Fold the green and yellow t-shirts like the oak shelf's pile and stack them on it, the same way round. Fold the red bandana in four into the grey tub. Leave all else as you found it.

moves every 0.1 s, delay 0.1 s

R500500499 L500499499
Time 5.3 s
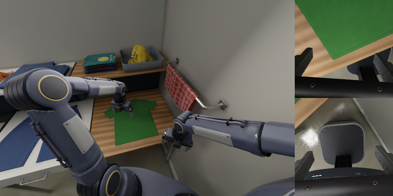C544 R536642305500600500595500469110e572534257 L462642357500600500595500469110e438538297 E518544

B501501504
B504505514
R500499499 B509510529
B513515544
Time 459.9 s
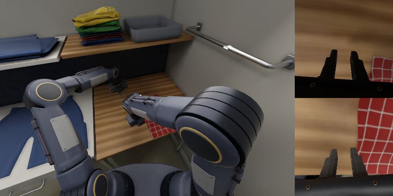C547 R491637328509598515585484550022e527534271 L456638389512597519592482535023e418559309 E500547

R514495520499490503500 L508497493498513504500
R513495520500490503500 L508497494498513504500
R512496520500490503500 L508497494498514503500
R512497520499490503500 L508498494498514503500
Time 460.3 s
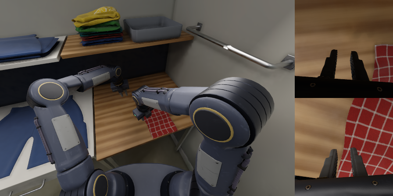C547 R496636337502599515577489562022e534533276 L459637387511598514598487516023e420560310 E500547

R512498520499490503500 L508498495498514503500
R511497521499490503500 L509498496497514504500
R510498519499490503500 L508499496498513504500
R510498520499490503500 L509499497498513503500
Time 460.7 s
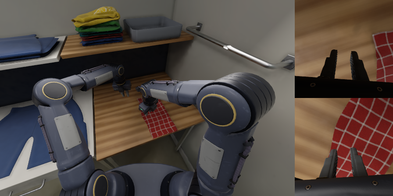C547 R502634347495599513566493574022e540535283 L462637385508599508600493494023e422561313 E500547

R510499520500490503500 L508499497498514503500
R509499521500490503500 L509499498498514503500
R509499520499490503500 L509499498498514504500
R508499520499490503500 L509499499497514504500
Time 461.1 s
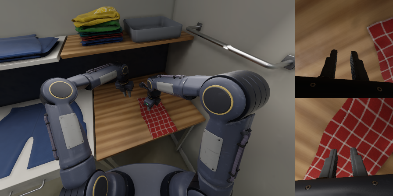C547 R506634356489599511555497583022e544537289 L466636384505600504597497475023e424562315 E500547

R508499520499490503503 L509499500498514503503e508509509
R508499521500489502500 L508500500499514501500e504508507
R507500520500488501504 L508500501501513500500e501505504
R507501520500487500500 L509500501502513498500
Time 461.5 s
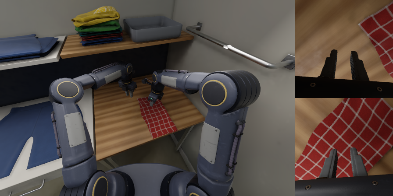C547 R509634364484598507542500591022e548541296 L469636384501600500590499456023e427565318 E500547

R506502520500486500506 L510501501502514498500
R506502521500486501500 L510502502503514498500
R505503521500486501500 L511502502503514497504
R505505521501486500500 L511503503502514497500
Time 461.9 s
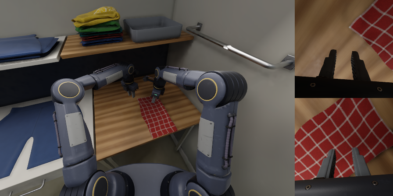C547 R511635373483598504524500597028e549546304 L473637385504600503579499439026e427566319 E500547

R505505520501487500503 L512503503502513497500
R505506521500487501500 L514504503503514497500
R504506521500486501500 L513505503503514497503
R503507521501486500500 L513505503502514498500
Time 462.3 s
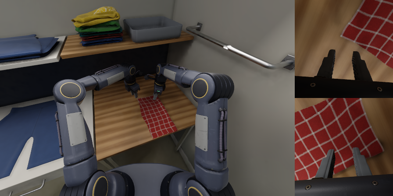C547 R513637382481598500504501600031e550554312 L478639386509599505565498424030e427568320 E500547

R503507521501486500503 L513505503502514498500
R503508521500486500500 L515505503503514497500
R503509522500486500500 L514506505503514497503
R502509522501487500500 L515506505502513497500
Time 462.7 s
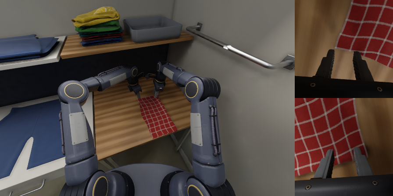C547 R515640391482598496484500599034e549564320 L483641388514599506549499413033e428571322 E500547

R502509520501488501500 L515506504502513498500
R501505511500492501500 L509503501502508499500
L503500500
L500499499
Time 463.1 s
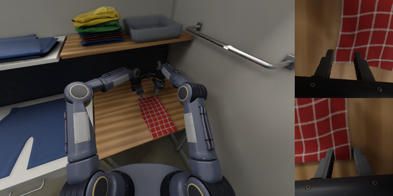C547 R515644399482598493467500595034e546576327 L489644390517598506533500406036e430575325 E500547

hold
hold
hold
R499499499
hold
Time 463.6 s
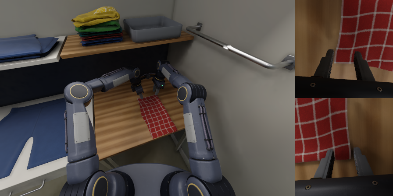C547 R515644399482598494467500594034e546576327 L489644390518598507533500406036e430575325 E500547

hold
hold
R500503499 L498502499
R499506499 L497506500
R499508499 L497508500
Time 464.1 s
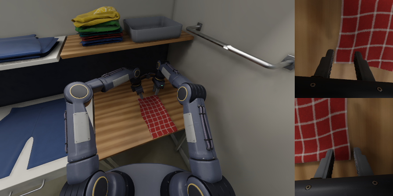C547 R515644399482598494467500594034e546576327 L489644390518598507533500406036e430575325 E500547

R499507499 L498508499e496509503
R499507498501499499500 L498507499500501499500e496509503
R499506499 L498506499
R499503499 L498503499
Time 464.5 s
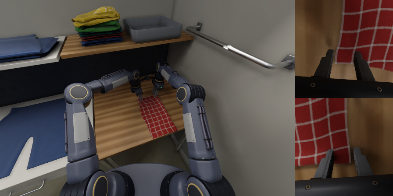C547 R514648399482598494467500594034e546577328 L487648390518598506533500406036e429577325 E500547

hold
hold
hold
L501500499
R501501499 L501501499
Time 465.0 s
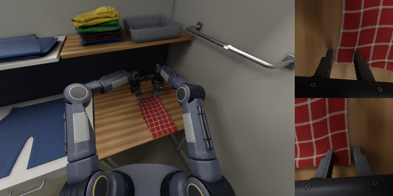C547 R514649399482598494466500594034e545577328 L487649390518598506533500405036e428577325 E500547

R501502499 L500502499
R500503499 L500502499
R500503499 L500503499
R500503499 L500503499
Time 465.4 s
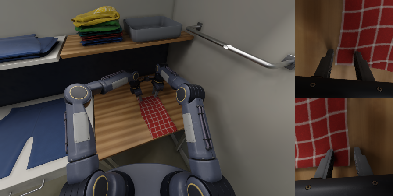C547 R514649399482598494466500594034e545577328 L487650390519598506533500405036e428578326 E500547

R500503498 L500502499
R500502499 L500502499
R500502499 L500502499
R501503499 L500503500
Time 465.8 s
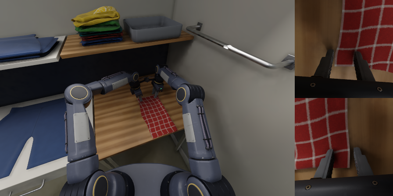C547 R514651399482598494466500594034e545578328 L487651390518598506532500405036e428578326 E500547

R500503499 L500503500
R500503499 L500503499
hold
hold
R500503498500500500497 L500503499500500500495
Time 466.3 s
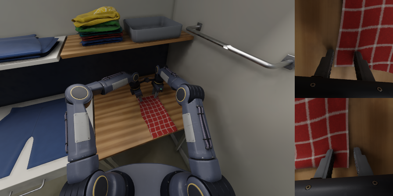C547 R514652399482598494466500594034e545578329 L487652390519598506533500405036e428579326 E500547

R501503498 L501503498
R501503497500500500492 L501502498500500501491
R501503497 L501502497
R501503497500500500496 L501502497500500500490
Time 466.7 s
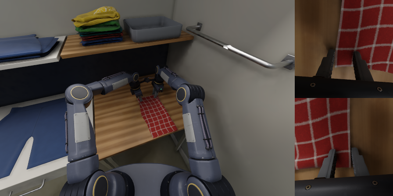C547 R514652399483598494466500594026e546578328 L487652390519598506533500405033e428579326 E500547

R501503496 L501502497
R501502497500500500495 L501502497500500500496
R501502496
R501502497500500500496 L501502497500500500495
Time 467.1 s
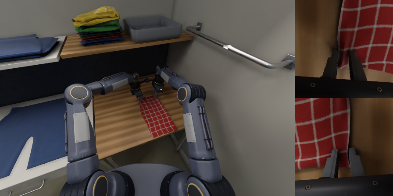C547 R515652398483598494467500594017e546577328 L488652389519598506533499405018e428578326 E500547

R501503497
R501503497500500500496 L501502497500500500496
R501503496 L501502496
R501503496500500500497 L501503497500500500497
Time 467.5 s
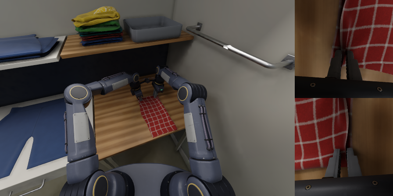C547 R515652398483598494467500594010e547576328 L488652388519598506533499405008e428578326 E500547

R501502496 L501502497
R501503496 L500502496
R501503496 L501502496
hold
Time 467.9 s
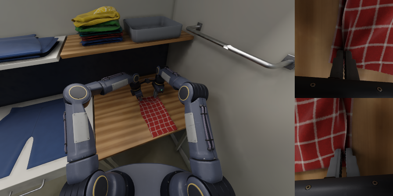C547 R515652397482598495467499594007e547575327 L488652388519598506533500405003e428577326 E500547

R501503497 L501502497500500501500
hold
hold
hold
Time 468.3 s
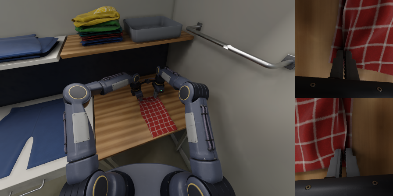C547 R515652396482598495467499594006e547574327 L488652387518598506533500405003e428577325 E500547

hold
R501499496 L500499497500500500500
R502495495500500501500 L501495496501500500500
R502491495501500501495 L501491495502500500500
R502489496502500501500 L502488495502499501500
R500489496 L502489496502499501500
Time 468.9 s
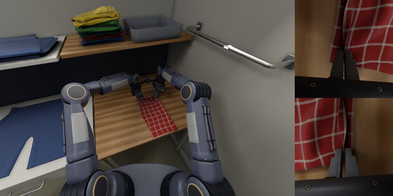C547 R516650395482598495467499594005e549572325 L488650386518598507533501405002e427575324 E500547

R501489496501500501500 L502490496502500501500
R501490496501500501500 L501490496
R501490496502500501500 L501490496501500500500
L501493497501500500500
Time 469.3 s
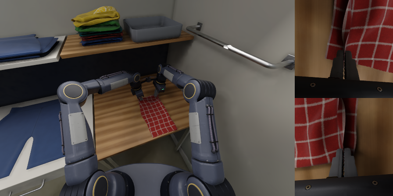C547 R516646394481598497467497594001e550568323 L489646385517598510533504406002e427572322 E500547

R500497498
hold
hold
R499505503499500500500 L499505502
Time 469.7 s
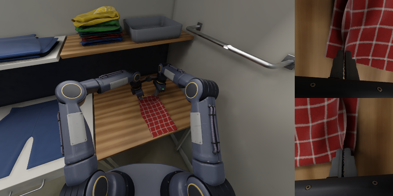C547 R516644393480598498467495594001e551566322 L489644384517598511533505406002e427571321 E500547

R498510507498500499500 L498510506499500500500
R498512508 L497513508498500499500
R498510507499500499500 L497511507498500499500
R498506505499500499500 L497507505498500499500
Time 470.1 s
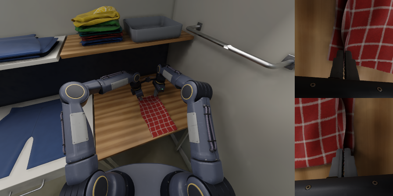C547 R516648396481598496467498594001e549571325 L488648387518598509533503406002e428573323 E500547

R498504503498500499510 L499504503498500500506
R499502502498500499507 L499501502
R499501501499500500512 L500500501499500500511
R500499501 L499499501
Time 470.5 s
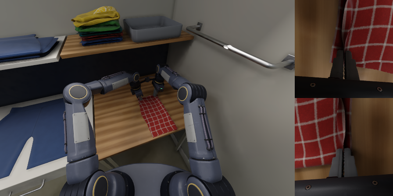C547 R515650398482598493467501594001e546576327 L488650388518598507533500406002e428576325 E500547

R500499500499500500518 L500499501499500500517
R500498500 L500498501
R499498501 L500498501
R498498503 L498498503500500499500
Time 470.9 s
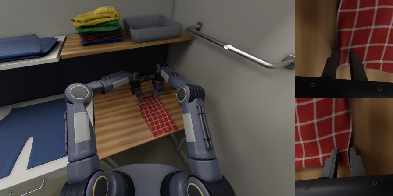C547 R515649398482598492467502594019e546578328 L488650389518598505533499406020e429577325 E500547

R497499506499500500503 L498498505499500499500
R497499508 L497498508
R497498509 L497498509499500500504
R497497508500500499500 L497498508
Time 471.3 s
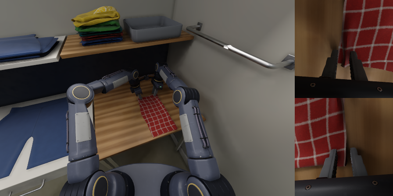C547 R514649401482598491467503594022e543584330 L487649391519598504533498406020e430578326 E500547

R498498505499500499507 L498498506499500500510
R499498500 L499497502
R501496496498500500506 L500496498498500499516
R502493493498500499500 L502493494
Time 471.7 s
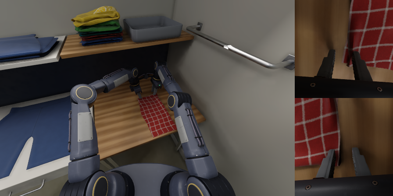C547 R513648404483598490467504594035e539594332 L486649394519598502533496406036e432580327 E500547

R503494491498500499500 L502494492498500499500
L502495494
hold
hold
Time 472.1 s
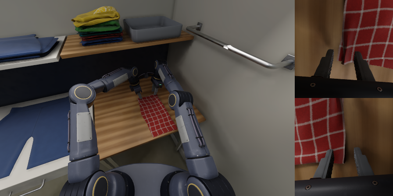C547 R513646402484598487467507594035e539591332 L486647392520598500533493406036e431579327 E500547

hold
R501499497
hold
R501500497 L500501498
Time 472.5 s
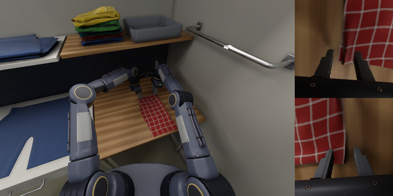C547 R514646402484598487467507594035e539591332 L486647392520598500533493406036e431579327 E500547

R501503495499500500500 L501503497499500500500
R502505493 L501505496498500499500
R502506492499500499500 L502506496498500499500
R502503493499500499500 L501505497
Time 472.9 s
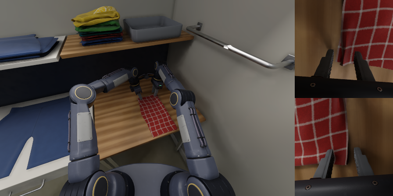C547 R514648400484598486467508594035e541588332 L487648391521598499533492406036e431580327 E500547

R501502495 L501502498499500500500
hold
L500499499
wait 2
R500501498 L500501499
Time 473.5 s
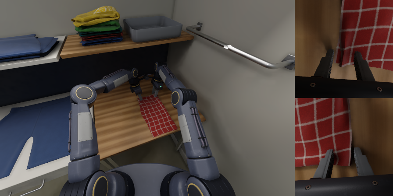C547 R514649399485598485467509594035e542586331 L487649391521598497533490406036e431581328 E500547

R500502498 L500502499
R500502498 L500503499
R501502498 L500502499
R501503498 L500503498
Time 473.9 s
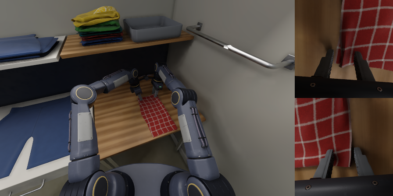C547 R514650399485598485467509594035e542586331 L487650391521598497533490406036e431581328 E500547

R501503498 L500503498
R500503499 L501502499
R500502499 L501502499
R500503498
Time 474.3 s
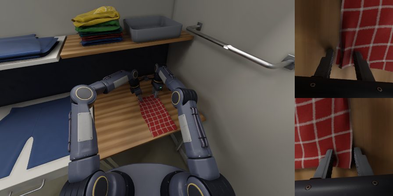C547 R514651399485598485467509594035e542586331 L487651391521598497533490406036e431581328 E500547

R500503498
L501503499500500500500
R500503498499500500496 L501502499500500500495
hold
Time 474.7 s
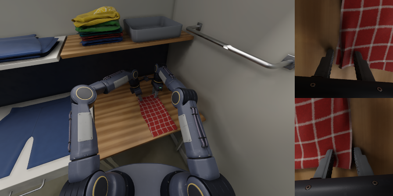C547 R514651399485598486467508594035e542586331 L487651391521598498533491406036e431581328 E500547

hold
hold
hold
R501502497 L501502498
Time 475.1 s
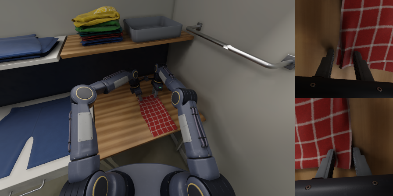C547 R514651399485598486467508594031e542586331 L487651391521598498533491406034e431581328 E500547

hold
hold
R501503497499500500495 L501502498499500500496
hold
hold
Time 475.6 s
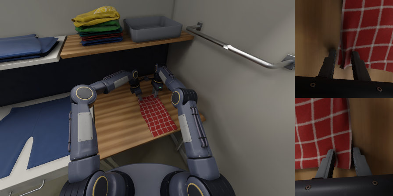C547 R514651399484598486467508594032e542586331 L487652391520598498534491406027e431581328 E500547

R501502497
hold
R501503497
R501503496499500499495 L501502497499500499495
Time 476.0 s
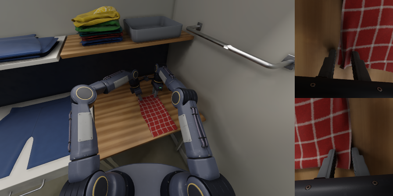C547 R514651399484598486467508594027e542586331 L487652391520598498534491406027e431581328 E500547

L502502496
R502503494498500499494 L502502496498501499490
L502502495
R502502494497500499495 L502502495497500499495
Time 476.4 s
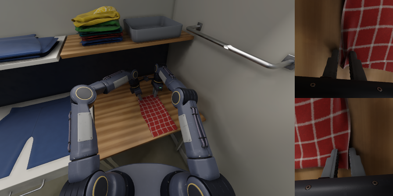C547 R514652399485598486467508594018e542586331 L487652391521598497533490406018e431581328 E500547

R502503493 L503502494
R502503494498500499495 L503502494497500499496
R502503493 L503501494497501499500
R502502494497500500497 L503501495497501499496
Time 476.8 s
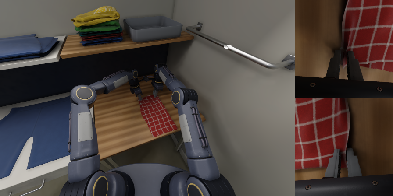C547 R515652398486598485467510594010e542586331 L487652390522597495533488406011e431582328 E500547

L503502495497500499500
R501503496498500499500 L502502496497500499495
R500503496498500499500 L502502496497500499500
R501503496498500499495 L501502496497500499500
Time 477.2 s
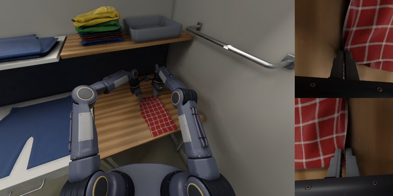C547 R515652397486597482467512594006e542586331 L488652389523597492533485407002e431583329 E500547

R501503495 L502502495497500499500
R501503496498500499500 L502502495497500499500
R501502496 L502502495497500499500
R501502496 L502502495497500499500
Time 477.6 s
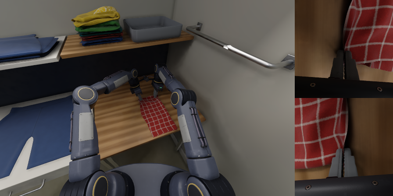C547 R515652396487597480467515593002e542587332 L488652388524596490533482407002e432584329 E500547

R501503496499500500500
R501502497 L501501496
hold
hold
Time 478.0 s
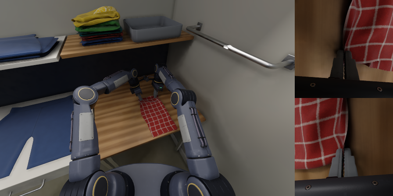C547 R515651396487597479467516593002e542588332 L488651388525596488533480408002e432584329 E500547

hold
R501498498501500500500 L502497496501501501500
R501494497503500500500 L502493494503501502500
R501490496504500501500 L502488495505500502500
R501487496504500501500 L501487495505500501500
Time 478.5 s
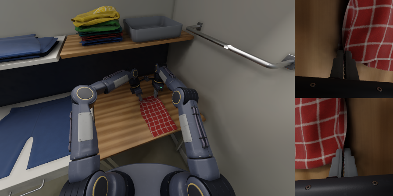C547 R516650395486597481467513594002e543585331 L488650386523597490533483407002e431582328 E500547

R501488497503500501500 L502488496505500501500
R501489497503500501500 L502489496505500502500
R501488497504500501500 L502489495505501502500
R501489497504500501500 L501489496504501502500
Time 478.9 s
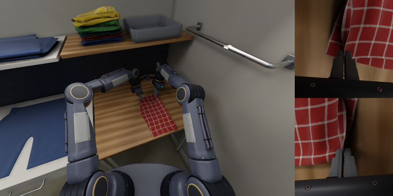C547 R516646394485598486467508594002e545577328 L489645385521598497533490406002e430576325 E500547

R500493498 L500493497503500501500
hold
hold
hold
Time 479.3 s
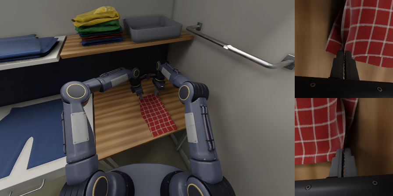C547 R516643394484598489467506594002e547573326 L489643384520598501533494406002e429573324 E500547

R500504502501500500500 L500505500501500500500
R499509504502500501500 L500511501502500501500
R499512505503499501500 L499514502503500501500
R499511504503499501500 L499512502503500501500
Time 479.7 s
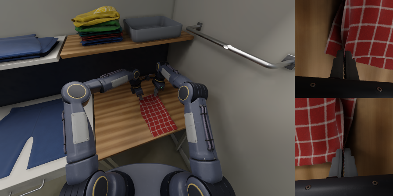C547 R516646395484598490467504594002e547574326 L489646385519598502533496406002e429574324 E500547

R499508502503500501500 L499508502503500501500
R499505501502500501500 L499505502502500501510
L499502502502500501506
L499502503501500500512
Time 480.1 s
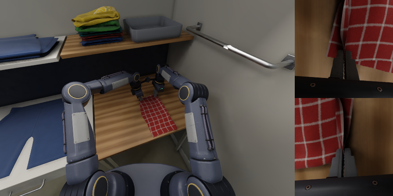C547 R515649397482598493466500594002e547574327 L489649386518598506533499406002e429574324 E500547

L499500503
L499499503500500500512
L499499502
L499499503500500500515
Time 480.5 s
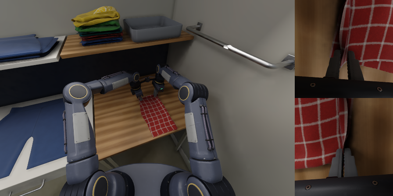C547 R515649397482598493466500594002e547575327 L488650388518598506533500405012e429575325 E500547

L498498503
L499498503
hold
hold
